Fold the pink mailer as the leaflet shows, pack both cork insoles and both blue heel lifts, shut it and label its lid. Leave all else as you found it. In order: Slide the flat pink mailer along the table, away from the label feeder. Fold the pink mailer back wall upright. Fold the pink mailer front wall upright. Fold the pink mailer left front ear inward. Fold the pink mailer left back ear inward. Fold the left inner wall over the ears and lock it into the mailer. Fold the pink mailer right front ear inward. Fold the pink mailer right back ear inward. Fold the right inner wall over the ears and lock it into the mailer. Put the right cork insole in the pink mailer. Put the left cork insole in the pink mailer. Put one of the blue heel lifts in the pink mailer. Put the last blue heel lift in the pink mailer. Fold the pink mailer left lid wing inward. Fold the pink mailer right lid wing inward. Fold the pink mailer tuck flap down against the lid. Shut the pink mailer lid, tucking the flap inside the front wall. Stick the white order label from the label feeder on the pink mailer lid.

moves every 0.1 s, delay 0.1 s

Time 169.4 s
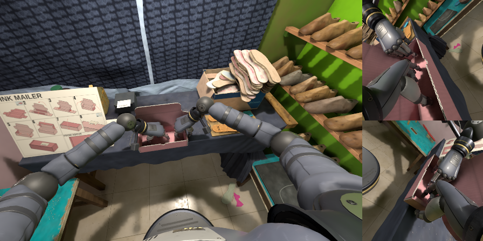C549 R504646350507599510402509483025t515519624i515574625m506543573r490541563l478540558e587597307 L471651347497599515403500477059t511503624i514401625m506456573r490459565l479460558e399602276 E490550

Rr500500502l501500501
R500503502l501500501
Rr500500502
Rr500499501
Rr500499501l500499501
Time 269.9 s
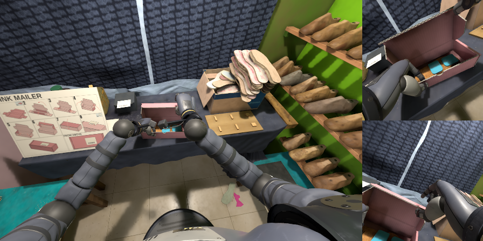C550 R496606365475575562499436577020t515522624i515571625m507543574r490540566l479539560e571624281 L466644352529596501502500400000t516463624i517449625m506455562r490457556l478458551e410618261 E490550

R498497503496500499500 L498481497t500503500i499497500
R497495507491501498500 L496479497t500508500i499489499m500501503r500501502l500501501
R496494513483503496500 L495483497t500518500i499480500m500501504r500501504l501503503
R494493517478503494500e471479540 L493488498500500499500t500522500i499475500m500501508l501502505
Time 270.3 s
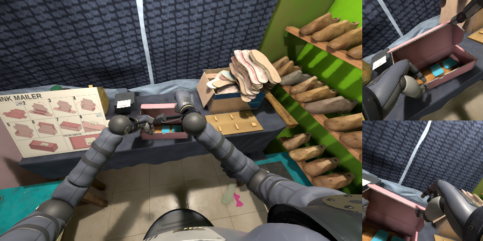C550 R495604368479583551499447585020t515522624i515571625m507543574r490540566l479539560e565621289 L464635350529596501502500400009t516472624i516439625m506456565r490458558l478460552e408617262 E490550

R492494517476502494500e476469546 L486493500500500497500t499515500m500500505r500501506l500501503
R492496516475502494500e483462547 L479495502500500494500t499507500i499490500m500500506r500500504l500500502
R491501514476501494500e487460542 L471497503500500491500m500500505r500500503l500500502
R490505514477500494500e489461536 L466498504500500489500r500500502
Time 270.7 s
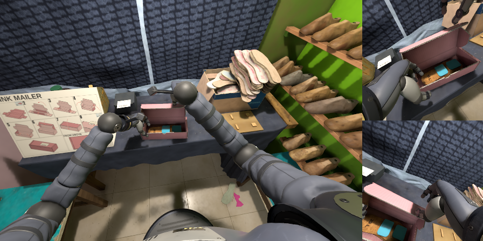C550 R492604373488597519498481598020t515522624i515571626m507543574r490540566l479539560e557606307 L456633351536593501502500400033t515487624i515420625m506456572r490459563l478461556e403615259 E490550

R488508514477500494500e487461531 L470499506500499490500r500500502
R488509514476500495500e484460527 L478500509500499492500l500500502
R488510512478500495500e483461522 L489503515r500501501
R490511511480500496500e483464518 L498505521r500501501
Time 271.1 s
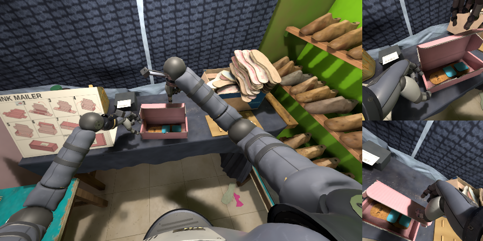C550 R487608377496599484498516599020t515522624i515571626m507543574r490540566l479539560e551589319 L447633355547588501502500400033t515487624i515420625m506456574r490459565l478461558e399613257 E490550

R492509508485500497500e484474511 L503507522l501500501
R495505506491499498500 L502506519
R497502502496499499500 L501503511
L501501503
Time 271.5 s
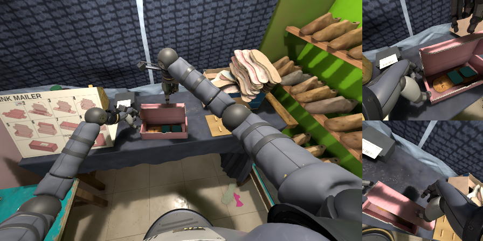C550 R485610379500595468498532595020t515522624i515571625m507543574r490540566l479539560e545581322 L447635363547588501502500400033t515487624i515420625m506456574r490460566l479461559e402612263 E490550

hold
hold
R501501500 L500500500
hold
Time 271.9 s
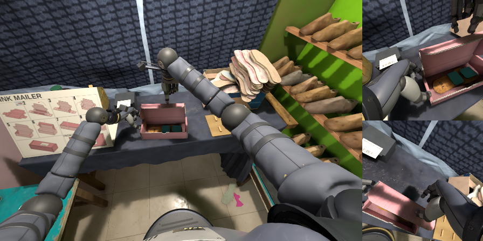C550 R485610379499595469498531595020t515522624i515571626m507543574r490540566l479539560e545581322 L448635363547589501502500400033t515487624i515420625m506456574r490460566l479461559e402612263 E490550

L501502499
R500500498 L502504499
R499501497e505498501 L503506498
R499502496e507497502 L502507499
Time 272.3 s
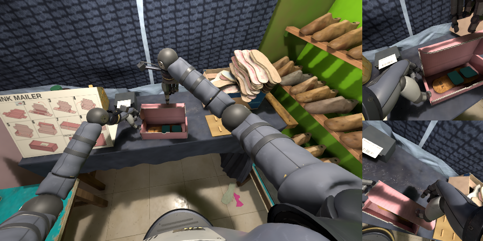C550 R485610379499595469498531595020t515522624i515571625m507543574r490540566l479539560e545582322 L448636363546589501503500400033t515487624i515420625m506456574r490460566l479461559e403613263 E490550

R500502497e506498501 L501507500
R500502497 L501508500
R500502499501500500500
hold
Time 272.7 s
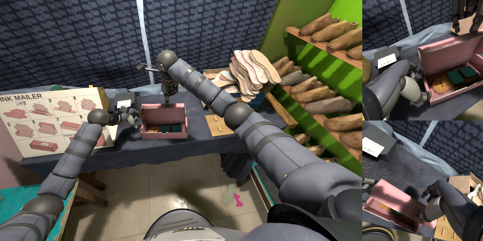C550 R484611378499595469498531595020t515522624i515571626m507543574r490540566l479539560e547581323 L448637363547588501502500400034t516487624i515420625m506456574r490460566l479461559e403613263 E490550

Lt498499501
L502508499500500500500
R500500501 Li501499501
Lt497499500i500499500
Lt497499500
R500500500
hold
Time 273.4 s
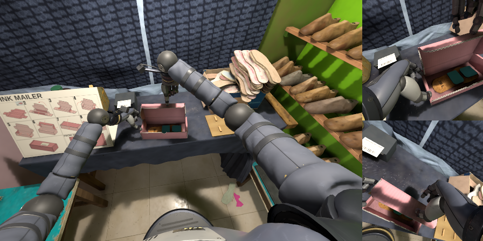C550 R484611378499595470498530595020t515522624i515571626m507543574r490540566l479539560e548581323 L448637363547588501502500400034t516487624i515420625m506456574r490460566l479461559e403613264 E490550

R500500501 Lt496499500
hold
hold
R500501501 L501508499499500500500
R500502501 L501509500497500500500i500501500
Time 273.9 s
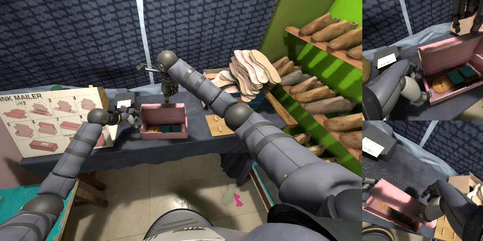C550 R484611377499595470498530595020t515522624i515571626m507543574r490540566l479539560e548581323 L448637363547588500502499400034t516487624i515419625m506456574r490460566l479461559e403613264 E490550

R500503501 L501509500495500500500t496499500
R500504500 L501509499494500500500i500500501
R500506500499500500500 L501509499t502500500
R500507499498500500500
